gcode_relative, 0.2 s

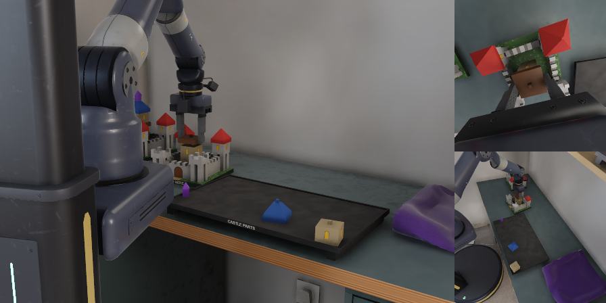R 632 8 851, 1 0 -100, -26 -97 0, 55. Base. Camera -829 -439 1202, 94 22 -25, 23 -97 1

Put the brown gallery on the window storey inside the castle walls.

G91 G1 X-0.8 Y0.0 Z-6.0 A0.0 B0.0 C0.0 S45.3
